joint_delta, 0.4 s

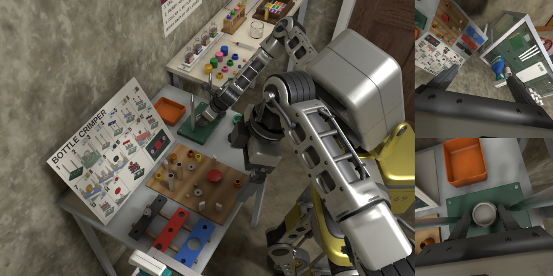R joints 77 84 -122 106 27 -40 -86, 383 -489 822, 46 -28 -85, -52 -85 0, 62. L joints -19 147 73 101 136 -97 64, 316 119 1349, 29 0 -96, 0 100 -1, 110. Torso joints 463. Base. Camera 386 533 1953, -1 -63 -78, -100 3 0

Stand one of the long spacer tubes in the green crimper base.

R520549520573514451465500 L500499500500500500500500 B500500500
